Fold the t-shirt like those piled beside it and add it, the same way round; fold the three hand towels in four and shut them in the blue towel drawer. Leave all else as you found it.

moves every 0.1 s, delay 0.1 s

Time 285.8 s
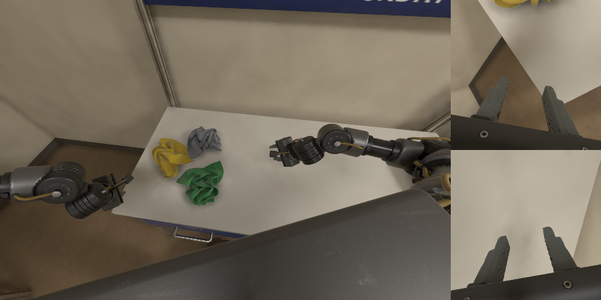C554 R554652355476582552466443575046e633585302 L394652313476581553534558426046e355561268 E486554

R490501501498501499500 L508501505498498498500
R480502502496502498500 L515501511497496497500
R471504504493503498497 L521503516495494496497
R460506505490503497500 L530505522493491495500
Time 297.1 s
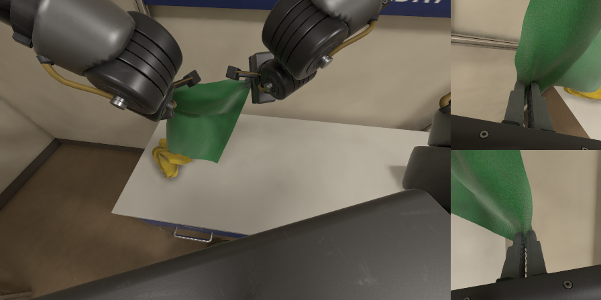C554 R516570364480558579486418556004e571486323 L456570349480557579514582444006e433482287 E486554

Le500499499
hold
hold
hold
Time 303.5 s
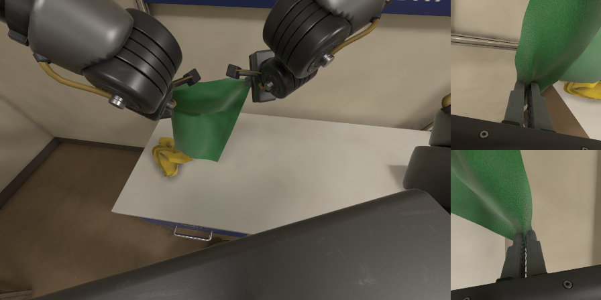C554 R517570363480558579486418556004e571486321 L456570348480558579514582444006e434481285 E486554

B450500500
B441500499
B437500499
B435500500
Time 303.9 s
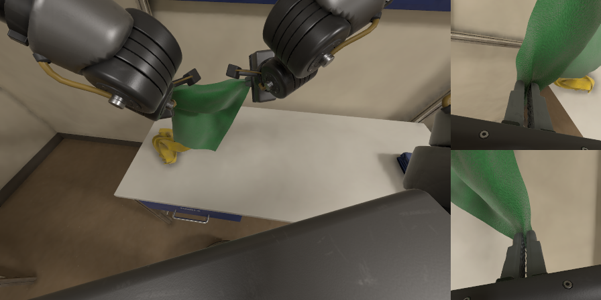C554 R517569364480557579486418556004e570486326 L456569348480557580514582445006e432481289 E486554

B435500500
B440500500
B447500500
B457500500
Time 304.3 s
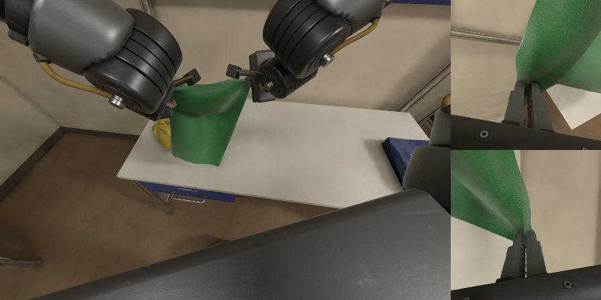C554 R517569364480557579486418556004e570486325 L456569348480557580514582445006e433481289 E486554

B468500500
B482500500
B493500497
B497500489
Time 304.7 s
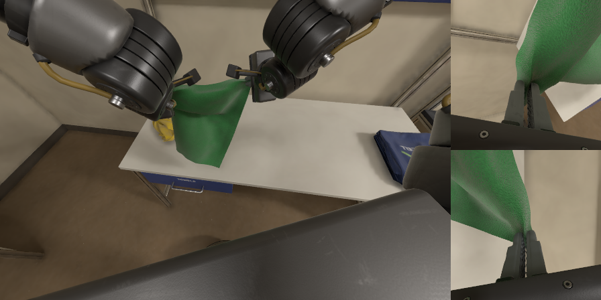C554 R516568364480557580486418555004e571486324 L456568349480557580514582445006e433482288 E486554

B493500475
R502500499 L502499500 B488501460
B484501448
L507496493 B481501438
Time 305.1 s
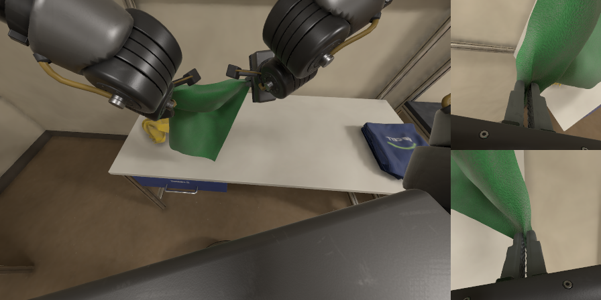C554 R517570363480558579485418556004e570486322 L456570348480558579514582444006e433481284 E486554

R504498496 B479501431
B477502424
R499500502500501500500 L498501502 B476502423
B476502425
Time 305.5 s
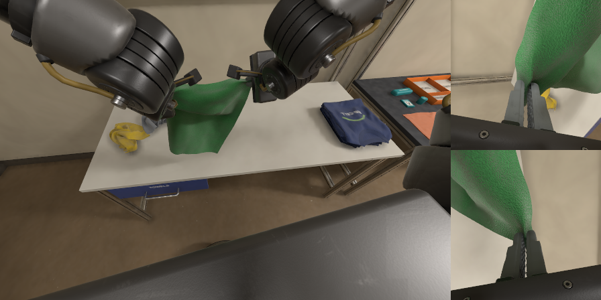C554 R517569364480557579486418555004e568486325 L456569348480557579514582445006e431481285 E486554

B477502428
B479501433
B482501443
R497500501 B486501453
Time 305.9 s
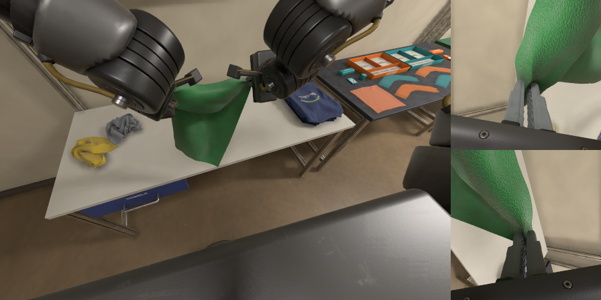C554 R517569364480557580486418555004e568486324 L456569349480557580514582445006e432482286 E486554

L495501502 B489501465
R496501502 B494501480
R497501501
R497500501 L497501500
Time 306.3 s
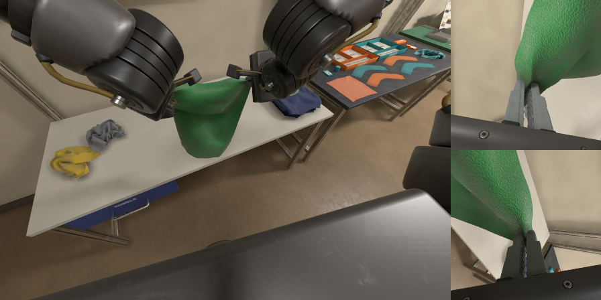C554 R517569364480557580486418555004e570486322 L456569349480557580514582445006e433482286 E486554

hold
R499500500 L499500500
hold
hold
